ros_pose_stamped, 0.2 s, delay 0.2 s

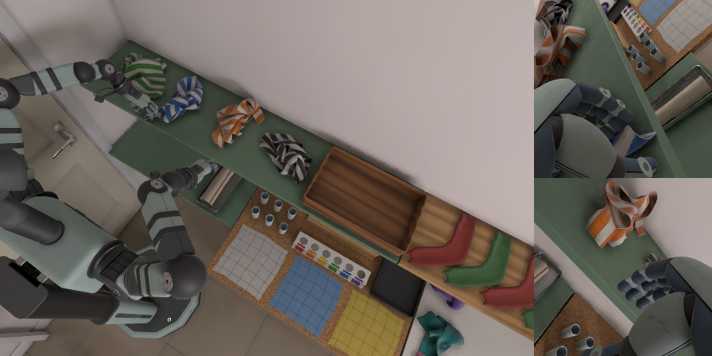R 433 -195 510, 9 1 -100, 100 -1 9, 63, tips 13 1 104, 18 77 105, 4 77 105, -11 78 102. L 542 165 451, 0 1 -100, -21 98 1, 39, tips 12 -13 105, 18 -65 105, 4 -65 105, -10 -65 102. Base. Camera 154 -558 1431, 39 18 -91, 53 -85 6
right_pose: {position: {x: 0.4326, y: -0.1951, z: 0.5104}, orientation: {x: 0.708, y: 0.705, z: 0.035, w: 0.030}}
right_gripper: {position: 0.0632}
right_thumb: {thumb_x: 0.0126, thumb_y: 0.0013, thumb_z: 0.1044}
right_index: {index_x: 0.0178, index_y: 0.0771, index_z: 0.1048}
right_middle: {middle_x: 0.0036, middle_y: 0.0772, middle_z: 0.1053}
right_ring: {ring_x: -0.0106, ring_y: 0.0779, ring_z: 0.1022}
left_pose: {position: {x: 0.5419, y: 0.1646, z: 0.4509}, orientation: {x: -0.104, y: 0.995, z: 0.003, w: 0.001}}
left_gripper: {position: 0.0394}
left_thumb: {thumb_x: 0.0124, thumb_y: -0.0135, thumb_z: 0.1045}
left_index: {index_x: 0.0176, index_y: -0.0655, index_z: 0.1051}
left_middle: {middle_x: 0.0035, middle_y: -0.0654, middle_z: 0.1050}
left_ring: {ring_x: -0.0104, ring_y: -0.0655, ring_z: 0.1022}
base: {forward: 0.0000, left: 0.0000, turn_left: 0.000}

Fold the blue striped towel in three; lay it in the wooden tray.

right_pose: {position: {x: 0.4325, y: -0.1949, z: 0.5104}, orientation: {x: 0.708, y: 0.705, z: 0.035, w: 0.030}}
right_gripper: {position: 0.0634}
right_thumb: {thumb_x: 0.0123, thumb_y: 0.0011, thumb_z: 0.1044}
right_index: {index_x: 0.0178, index_y: 0.0769, index_z: 0.1048}
right_middle: {middle_x: 0.0036, middle_y: 0.0774, middle_z: 0.1054}
right_ring: {ring_x: -0.0106, ring_y: 0.0777, ring_z: 0.1024}
left_pose: {position: {x: 0.5420, y: 0.1641, z: 0.4458}, orientation: {x: -0.104, y: 0.995, z: 0.003, w: 0.001}}
left_gripper: {position: 0.0391}
left_thumb: {thumb_x: 0.0122, thumb_y: -0.0135, thumb_z: 0.1046}
left_index: {index_x: 0.0176, index_y: -0.0656, index_z: 0.1051}
left_middle: {middle_x: 0.0035, middle_y: -0.0655, middle_z: 0.1048}
left_ring: {ring_x: -0.0104, ring_y: -0.0657, ring_z: 0.1022}
base: {forward: 0.0000, left: 0.0001, turn_left: 0.000}
